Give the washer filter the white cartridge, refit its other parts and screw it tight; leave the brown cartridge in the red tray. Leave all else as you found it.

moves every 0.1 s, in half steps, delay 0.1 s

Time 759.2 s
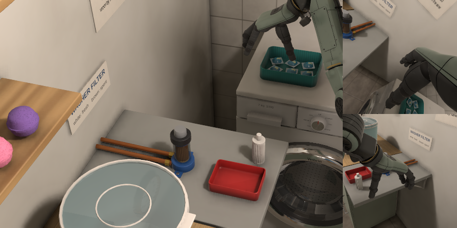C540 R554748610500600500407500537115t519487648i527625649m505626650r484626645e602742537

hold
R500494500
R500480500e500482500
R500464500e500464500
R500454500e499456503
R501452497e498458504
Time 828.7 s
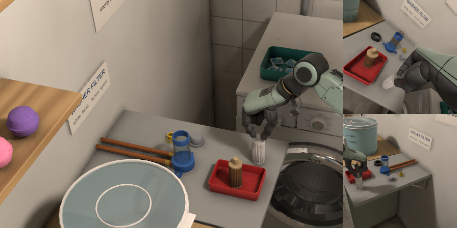C540 R539770545500600500407500537000t519542648i521571650m508552588r487549578e629736481

Rm500500496r500500496
Ri501491497m500500496r500500497
Rm500500496r500500497
Rm500500496r500501497
R500492500
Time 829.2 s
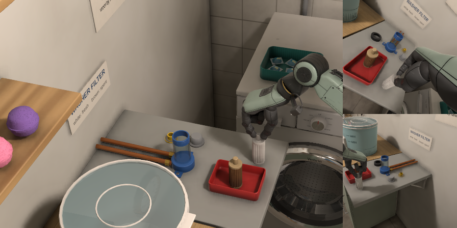C540 R539770545500600500407500537000t519543648i521571650m508552582r487549572e629736481

R500480500m500500496r500501497
R496462501
R488442501m500500497r500501497
R468432499
R441434501m500501498r500501498
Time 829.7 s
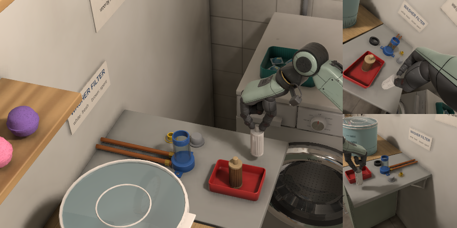C540 R536758545500600500407500537000t519543648i521571650m509552577r487551568e624736486

R417438502
R405446501
R402450500
R405450501
R403454499
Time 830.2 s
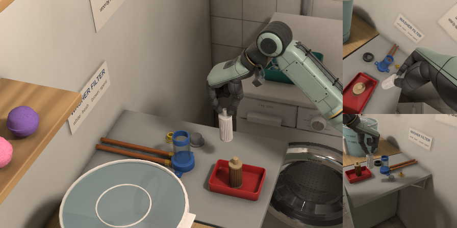C540 R511743545501600500407501537000t519543648i521571650m509553576r487551567e601733501

R399468500
R402480500
R413492500
R438502500
R467512501
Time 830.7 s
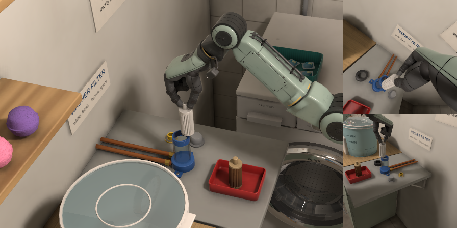C540 R487739545501600500407501537000t519543648i521571650m509553576r487551567e582726507

R486512500
hold
hold
hold
hold
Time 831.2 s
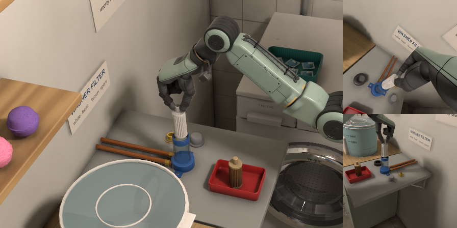C540 R485740545500600500407500537000t519543648i521571650m509553576r487551567e582726506

R501504502501498502500
R501510502502500503500
R503518501502500503500
R502526499
R500540500
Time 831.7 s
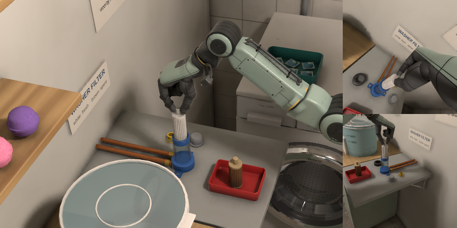C540 R485744546498600501407498537000t519543648i521571650m509553576r487551567e585727505

R500552500
R500562500
R500564500
R500554500
R502540499
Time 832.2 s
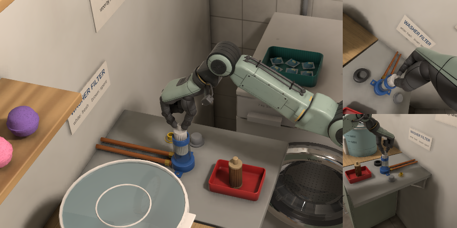C540 R485760546499600501407498537000t519543648i521571650m509553576r487551567e589729503

R502528499
R500518500t502509497m500501500
R500508500
hold
hold
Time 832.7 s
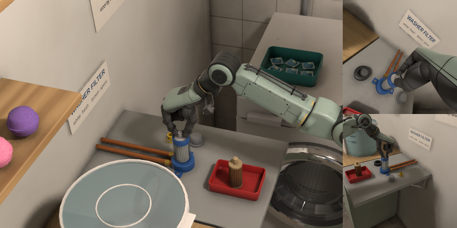C540 R485765546498600502407498537001t519543648i521571650m509554576r487551567e591730502

hold
R500500500500498500500t501505499i501496499
R500500500500494500500t500500501i500499500
R500500500500494500500t500499500i500501500
R500500500500496500500
Rt500499499i500501499
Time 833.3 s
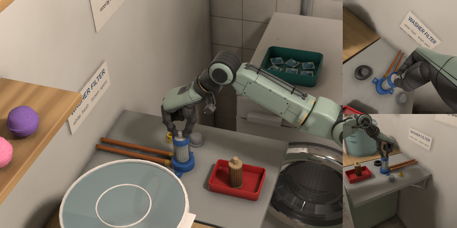C540 R485764545498600502406498533003t519542648i521572650m509554576r487551567e591730503

R500496500t500498500i500501500
R500486500t500494500i499505500m500500501r500500501
R498474504500504500500t500490500i498509500m500501504r500498506
R493470522500506500500t500491500i499508500m500498508r500499506
R486470543499506498500m500496507r500499506
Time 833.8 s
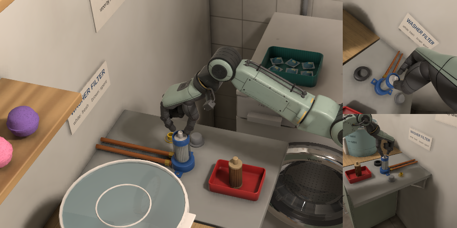C540 R484760547498600502406498535016t519532648i520581650m509554580r487550572e589729504

R475484572m499499507r500499506
R467498591499502498500m499501506r500499506
R467516599499500498500r500499504
R470534589
R482564555500500500500m500500501
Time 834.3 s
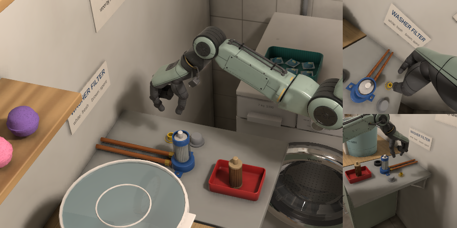C540 R476762570500600500407500536018t519530648i520583650m508553589r487548579e577720517

R493588522
R499592506
R502580499
R501558497
R501538497
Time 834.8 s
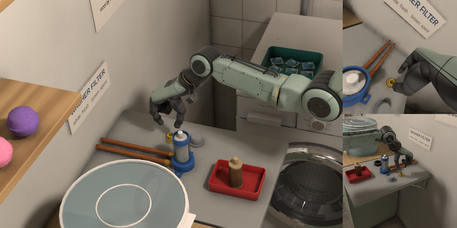C540 R475782573501600500407501537018t519530648i520583650m508552589r487548579e576719519

hold
R502504499
hold
hold
R500506500
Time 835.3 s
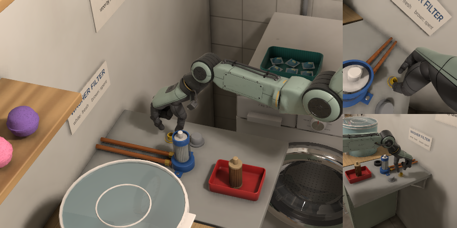C540 R475785573500600500407500537018t519530648i520583650m508552589r487548579e576719519

R500514500
R501522502
R501528502
R503524501
R500516500
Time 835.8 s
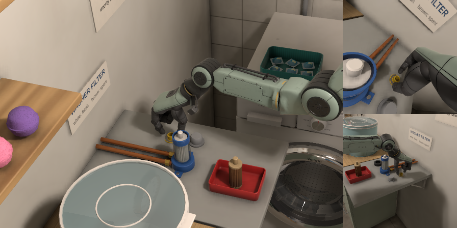C540 R476790573500600500407500537018t519530648i520583650m508552589r487548579e576719519

R500508500
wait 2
Ri500499500
Rt500504500i500496500
hold
Ri500496500
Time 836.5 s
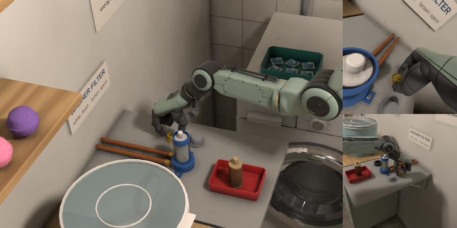C540 R476791574500600500407500537015t519532648i520581650m508552589r487548579e575719519

Rt500503500i500496500
Rt500503500i500496500
Rt500503500i500495500
Rt500503500i500495500
Rt500499500i500499500
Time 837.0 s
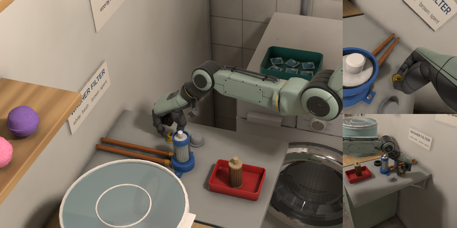C540 R476791574500600500407500537008t519536648i521575650m508552589r487548579e575719519

Rt501503499i501497499m500500499r500500499
Rt501508498i501493498m500500496r500500497
Rt501510497i501491497r500500496
Rt501509498m500500496
Rt501509498m500500496r500500497
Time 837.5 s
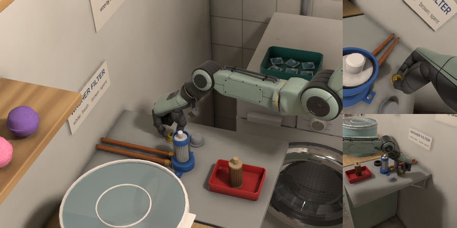C540 R476791574500600500407500537006t520537648i521573650m508553586r487548576e575719519

Rm500500496r500500497
Rm500500496r500500497
Ri501491498m500500496r500501497
hold
R500490500t501509498m500500497r500501497
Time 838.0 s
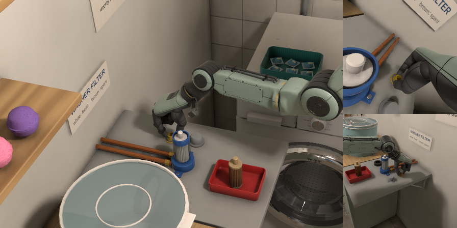C540 R476791574500600500407500537007t520537648i521573650m508553579r487549571e575719519

R500476500
R500458500m500501497r500501497
R502442499
R500422500
R500408500r500501499
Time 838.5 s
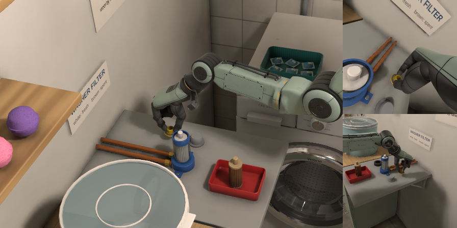C540 R476781573500600500407500537007t520537648i521573650m508554576r487550568e577720518

R501402497
R502406489
R511426462
R520450432
R525476414
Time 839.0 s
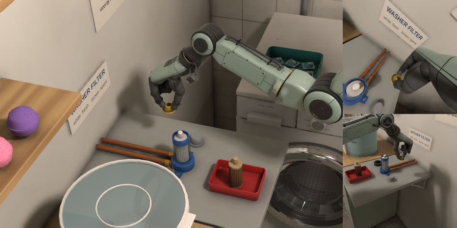C540 R478758568500600500407499537007t520537648i521573650m508554575r487551567e579722515

R527494410
R525504418
R520506436
R512510461
R506514479
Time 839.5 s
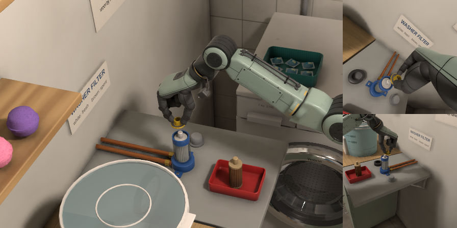C540 R484756547500600501407499537007t520537648i521573650m508554575r487551567e587728504

R502512492
hold
hold
hold
R500502500499500503500
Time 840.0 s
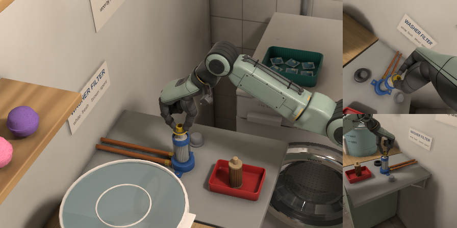C540 R484758546500600500407500537007t520537648i521573650m508554575r487551567e588729504

R500508500501500504500
R500512500
R502514499
R502514499
R500514500
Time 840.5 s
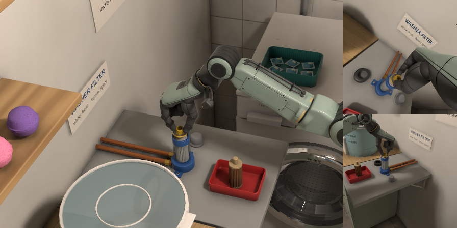C540 R484761545498600500407498537007t520537648i521573650m508554575r487551567e589729503

R500512500
R500510500
R500510500
R500510500
hold
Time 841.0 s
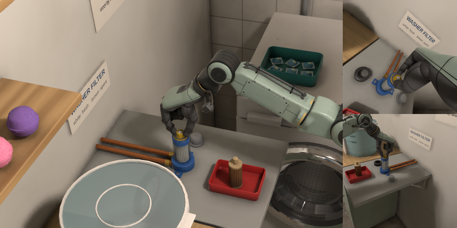C540 R484764545498600500407498537007t520537648i521573650m508554575r487551567e590730503

hold
R500502500500504500500t501507498i501493498
R500502500500508500500t500502499i500498499
Rt500499500i500501500
R499500498500502500500
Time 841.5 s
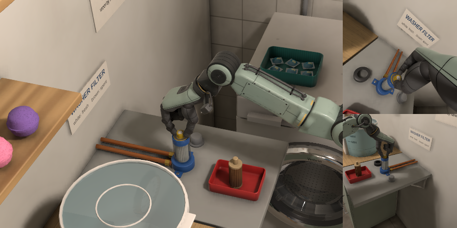C540 R484764545498600500408498540008t519536648i521574650m508554575r487551567e590730502

R499500498500502500500t500499500i500501500
R500498500i500501500
R500488500t500497500i499503500
R501478504500496500500t501493500i499508500m500498503r500499504
R507470517500494500500t501490501i499510500m500499505r500498506
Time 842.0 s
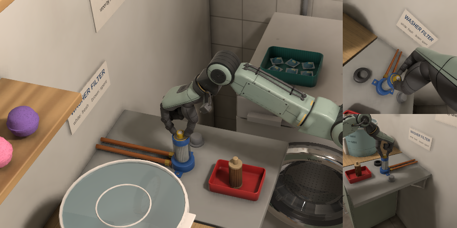C540 R484762546498600500408498540014t519533648i520578650m508553576r487551568e590729503

R515470533500494500500t500489501i499511500m500499510r500499506
R526482557499496498500t500493500m500500510r500499507
R536498577r500499506
R538518583499500498500r500499505
R534538573m500500502
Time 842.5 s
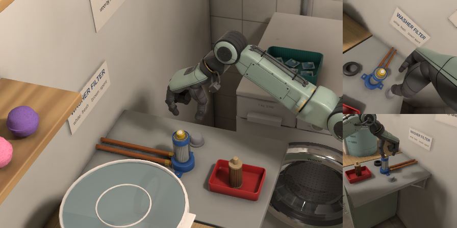C540 R492759562499600499407499537029t520522648i519589650m508552588r487549578e590728509

R521562546
R509582518502500499500
R502582503
R499566498
R499546498
